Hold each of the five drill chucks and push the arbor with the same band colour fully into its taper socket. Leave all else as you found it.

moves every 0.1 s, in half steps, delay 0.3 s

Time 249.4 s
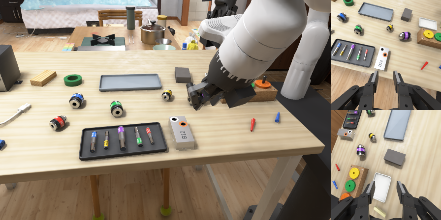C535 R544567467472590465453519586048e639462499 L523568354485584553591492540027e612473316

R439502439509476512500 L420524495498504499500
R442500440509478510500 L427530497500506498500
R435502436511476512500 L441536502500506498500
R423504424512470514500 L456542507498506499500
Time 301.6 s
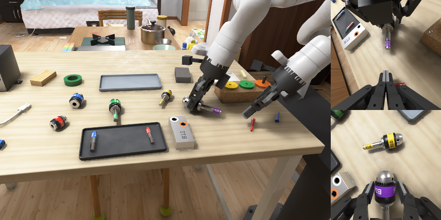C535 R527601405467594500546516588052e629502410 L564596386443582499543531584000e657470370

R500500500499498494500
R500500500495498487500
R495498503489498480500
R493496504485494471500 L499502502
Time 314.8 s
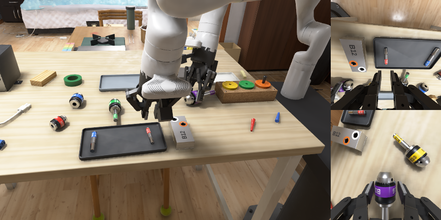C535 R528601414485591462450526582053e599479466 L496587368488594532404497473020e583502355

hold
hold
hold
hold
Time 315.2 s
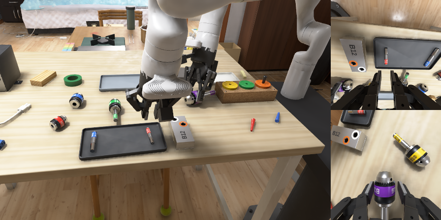C535 R528601414485591462450526582053e599479466 L496587367488594532404497472020e583502355

hold
hold
hold
hold
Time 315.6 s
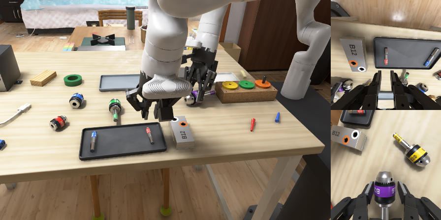C535 R528601414485591462450526582053e599479466 L496587368488594532404497472020e583502355

hold
hold
hold
hold
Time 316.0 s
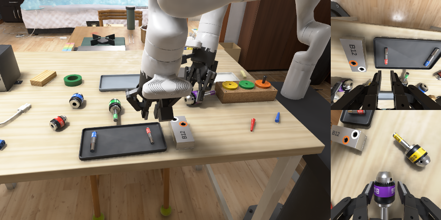C535 R528601414485591462450526583053e599479466 L496587368488594532404497472020e583502355

hold
hold
R501488506 L500510502500498500500
R503472512500500500490 L499524504
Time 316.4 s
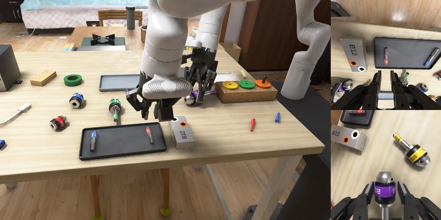C535 R528601414485591462450526583053e599479466 L496587368488594532404497472020e583502355

R500444516 L497546511500496500500
R492426516499496504500 L495562514
R455426501498488515500 L495556514
R417442480498482523500 L496536507
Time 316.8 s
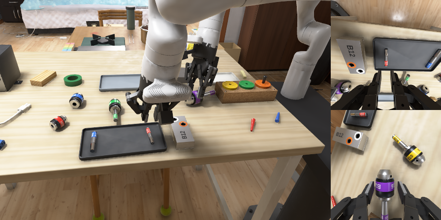C535 R529595416485591462450526582050e602477468 L496592369487594532405497470020e582504357

R398462463495478530500 L497518503
R393474461494476534500 L500512502500500500480
R391488461497476536500
R390492457497478538500 L500502502
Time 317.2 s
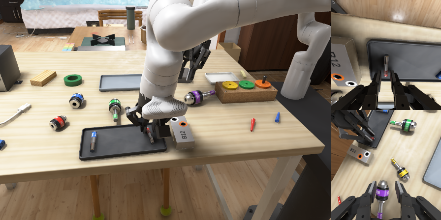C535 R516582414477588458438520576043e603476470 L495601371487594532405497470020e581507359

R390498455499480539500
R390502455499480539500e441550496
R391506453499480539500
R390512455502482541500
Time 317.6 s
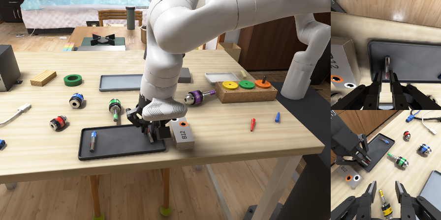C535 R492579405462578451423502563043e591483470 L495601371487594532405497470010e581507359

R392516455502484541500
R394520454504486540500
R400524455505488536500
R411528458504490532500
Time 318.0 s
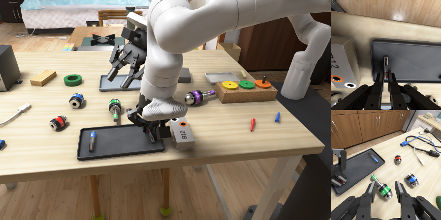C535 R468580394448566445417477550043e577497469 L495601371487594532405497470009e581507359

R434530465502494524500
R454532474499496515500
R475520482500498508500
R490512492
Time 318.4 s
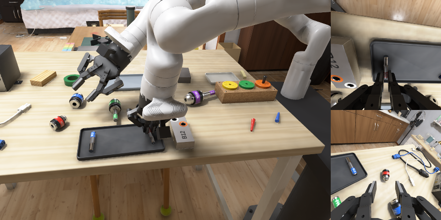C535 R446587384438554443422453541043e562521465 L495601371487594532405497470009e581507359

R499504494499500502500
hold
hold
hold
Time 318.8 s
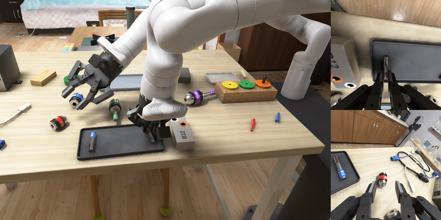C535 R442589382437551442423450540043e560527463 L495601371487594532405497470009e581507359

R500500498
hold
R500502498500500500495 L500500498
R496510493 L499488496
R492518485 L499474494499504502500
R482534476 L495458497495522512500e515472484
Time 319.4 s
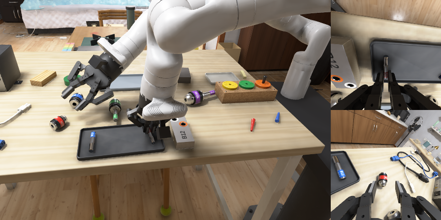C535 R442590382437551442423450540043e560527463 L495601371487594532405497470009e581507359

R470542470 L494454500489540521500e521458470
R471540474 L491462498484552529500e525452459
R479526481 L492468500481560532500e525452451
R483512488 L492474502479564532500e522458449
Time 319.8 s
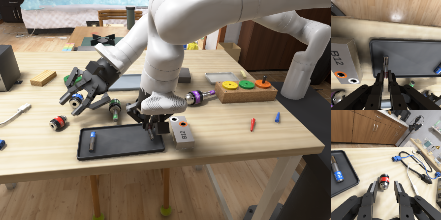C535 R440594379437551442423451540038e559533460 L495596370486594531403493477009e582504357

R492508492 L491476504479562530500e518466450
R497508497500500500463 L490480502478558528500e515472451
L493486504478556528500e516478463
L493486504478556526500
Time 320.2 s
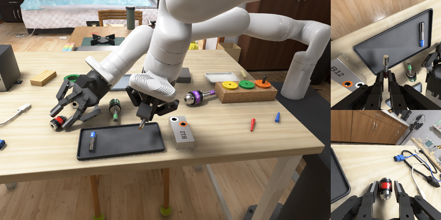C535 R435600374437551442423450540038e557551453 L493590370477594527408470524009e587494347

L493486504475554525500
L492490502473554525500e514486488
L493490504473556523500
R500502500 L493488504471554524500
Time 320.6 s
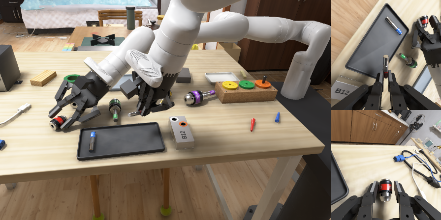C535 R434600374437551442423450540037e556553453 L491586371468592523436462567009e590489339

L493490504469556524500
L493490506467558523500
L491490504462558522500
L491490506460558522500
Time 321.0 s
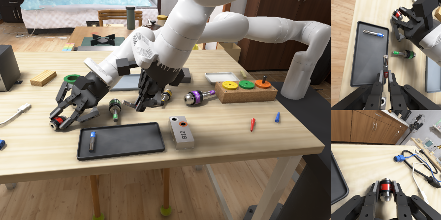C535 R434600374437551442423450540029e557553453 L489583372459589518484474595009e594486337

L492492508458560523500
L492490508454562524500
L492490508452564522500
L492490508448566521500
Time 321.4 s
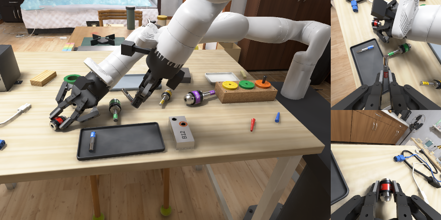C535 R434600374437551442423450540029e557553453 L487581373452587513526500597009e595485337

L490492509441566521500
L491492515439566519500
L491490515436566518500
L493492512436562518500
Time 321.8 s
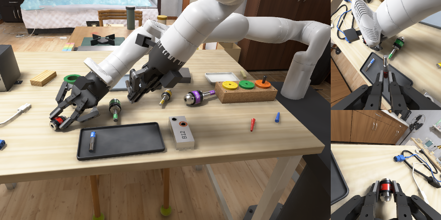C535 R434600374437551442423450540029e557553453 L485579374443581508565540565009e597483339

L494492518438556515500
L499494521451542512500
L501496520471524507500
L503498514486510503500
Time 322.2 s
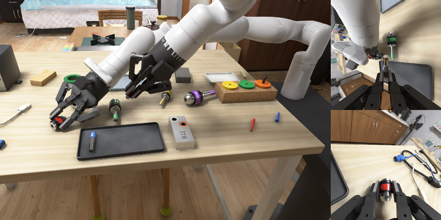C535 R434600374437551442423450540029e557553453 L483577377434575501575566499009e599483344

L504500509
hold
hold
R505492505
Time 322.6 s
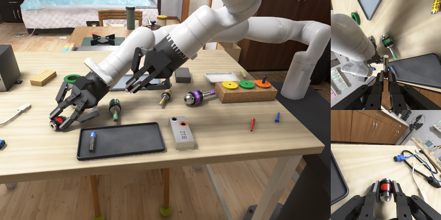C535 R434600374437551442423450540029e557553453 L483576382429570498567566466009e601483349

R513482511500500498500
R523468519495500495500
R531452525490500492500
R539438532483500488500 L500500500500502500500
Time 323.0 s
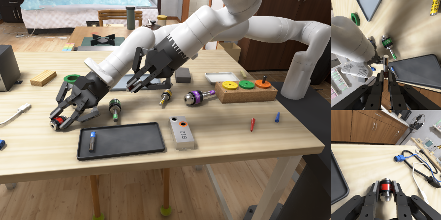C535 R435600375437552442423451540029e557547454 L484576382429570498567566466009e601483350

R554426534471498476500
R565424539463498466500
R568436543459496459500e507448593
R571468538461494450500e501478578
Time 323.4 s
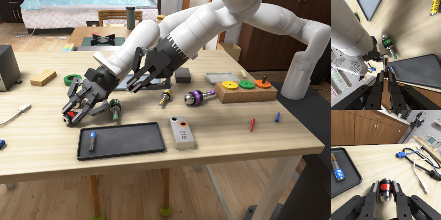C535 R442598380441552439420460544029e557534463 L484576382429570498567566466009e601483349

R573490535461494444500e493502572
R567480537463494443500e495508561
R565476537467492442500e493514547
R566484533469490440500e489526538
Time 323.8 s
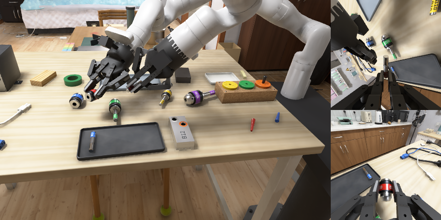C535 R458585388457548424413500549029e559521483 L484576382429570498566566466009e601483349

R564490532472490439500
R559490531477490440500
R556488525482488443500
R552492518486488446500
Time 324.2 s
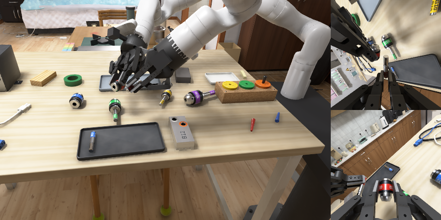C535 R475580397483539410425554538029e558524497 L484576382429570498566566466009e601483349

R539496509490490459500
R520500499494494475500
R509502496497496486500
R503504495
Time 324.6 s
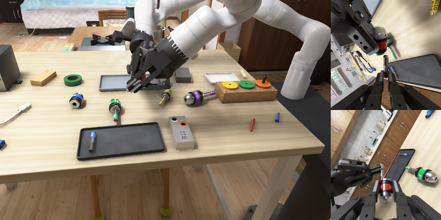C535 R485577401502531405449582526029e556529499 L484576382429570498566566466009e601483349

hold
hold
hold
hold
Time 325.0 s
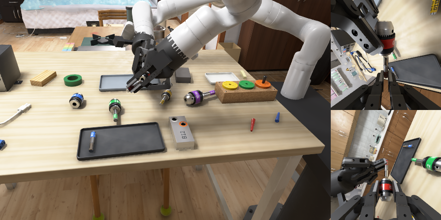C535 R488577401509528404458588522029e554533498 L484576382429570498566566466009e601483349

R500500500
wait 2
L501498506
L500498510498498500500
L500498510
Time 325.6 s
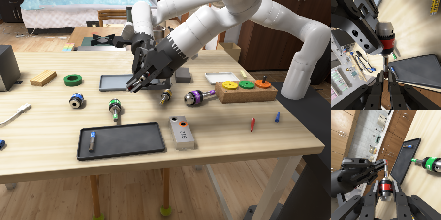C535 R488577401509528404458588522029e554533498 L484576382429570498566566466009e601483349

L501502504
L502500501
L504500507
L504498509
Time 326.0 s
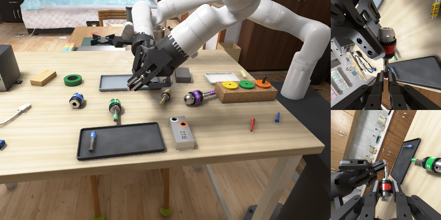C535 R488577401509528404458588522029e554533498 L484576384429570497567566466009e601483351

L503500505
L503500503
hold
hold
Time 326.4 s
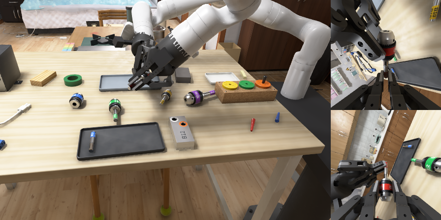C535 R488577401509528404458588522029e554533498 L485576385429570497567566466009e601483352

R501498498 L503500512
R501496496 L508500523500502500500
R502496491 L510502533502504500500
R502494485498498500500 L512502540504506499500
L512502540
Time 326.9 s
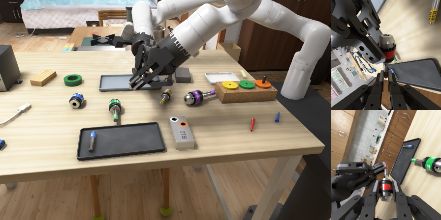C535 R488577401509528404458588522029e554533498 L485576386429570497567566465009e602483352

L513502534
R501496485 L506502515502504500500
R500498492498502500500 L501502498502500500510
R499500494 L499502496500500500508
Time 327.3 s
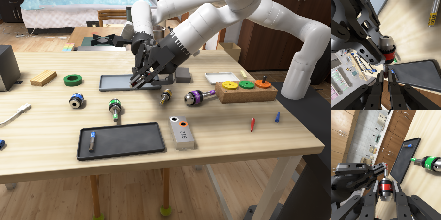C535 R488577402509528404458588522029e554533498 L485576387429570497567566465009e602483353

R500498498500500500500 L500500498500500500500
hold
L500502498
R500500500 L492508500
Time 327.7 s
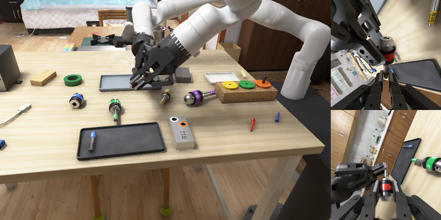C535 R488577401509527404458588522029e554533498 L485576387429570497566566465017e602483353

L485516499
L483518498
L487510499
L494504500
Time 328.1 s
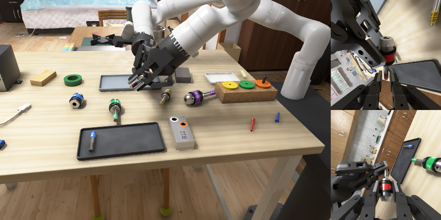C535 R488577401509528404458588522029e554533498 L484577387429570497567566465017e601484353

hold
hold
L500500500500500500483
hold
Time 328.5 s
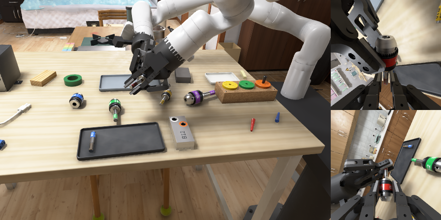C535 R488577401509528404458588522029e554533498 L482579386429570497567566465017e599486353

hold
hold
hold
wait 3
L500500502
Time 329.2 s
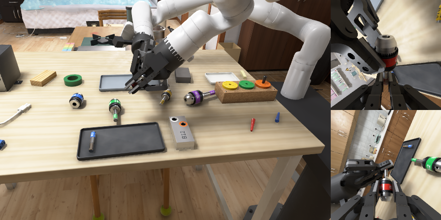C535 R488577401509528404458588522029e554533498 L482579386429570497567566465009e598486353

R501498496 L506500515502502500500
R502496491498500500500 L510500531502504500500
R502494485 L515500546504508499500
R503492479 L519500561504510499500
R501490473 L523500568504510499500
R503490470497498503500 L524500572
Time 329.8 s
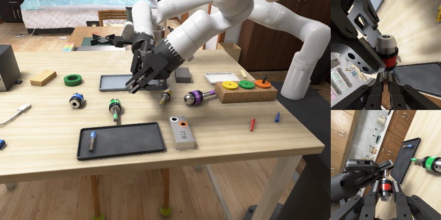C535 R488577402509528404458588522029e554533498 L482580387429570498567566465008e598486353

R504490468 L524502564504508499500
hold
R504490466494500500500
L517500551
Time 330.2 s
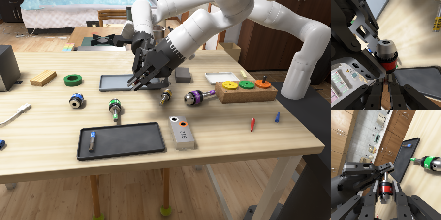C535 R488577402509529405458588523030e554533498 L483579390429570498566566465008e599486354

hold
R505490470
hold
hold
R501494479496500501500 L514502538504506499500
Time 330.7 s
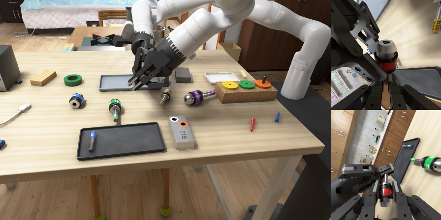C535 R488577402509529405458588523029e554533498 L483579391429571499566566464008e599486354

R500498490498500499500 L508504525502504500500
R499500496500500498500 L504504509502502500500
R498502499 L500502492500498500500
R497500503 L494500475498496500500
R496502509 L490500467496496501500
R497502513 L489500466
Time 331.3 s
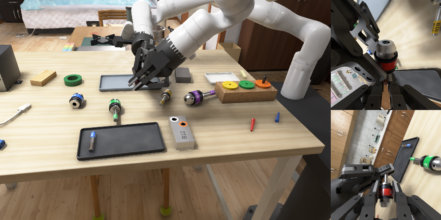C535 R488577402509529405459588523029e554534497 L483580391429571499566566465008e599486355

L489500466498494499500
R496502517502500500500
L488500468498496500500
R499504519
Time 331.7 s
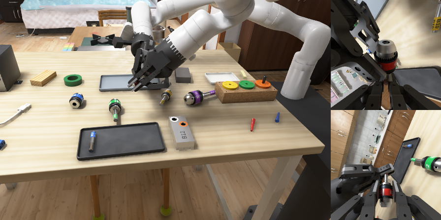C535 R488577401509528404459588522029e554534497 L483580390429571498566566464008e599486355

hold
R499502519 L490498469
R497502513 L492500475
R498502509 L496502483500498500500
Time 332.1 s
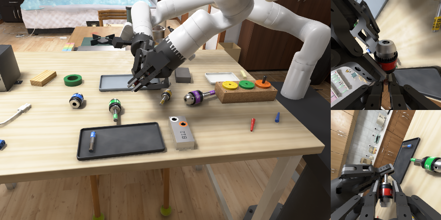C535 R488577401509528405459588522029e554534497 L483580390429571498567566465008e598486355

R497502505500500498500 L498504492
R499500502 L500502500500500500518
R499500502 L500502502
hold
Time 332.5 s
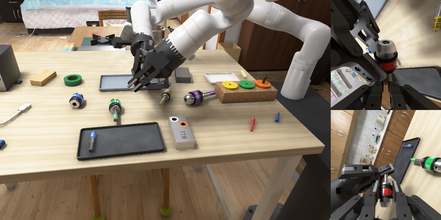C535 R488577401509529405459588523029e554534497 L483580390429571498567566465008e598486355

R498498500
hold
hold
L502498501
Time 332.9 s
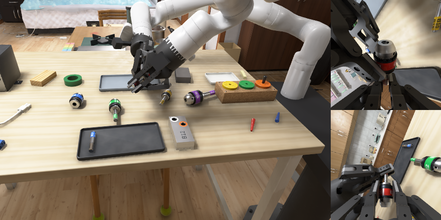C535 R488577401510528405459589522029e553535497 L483581390430571498567565465016e598487355

R494502500501502506500 L508490500
R483502498503504514500 L518478500502500500496
R467504490509508529500 L533462498508494498500
R455508478513512544500 L539458490516486496500
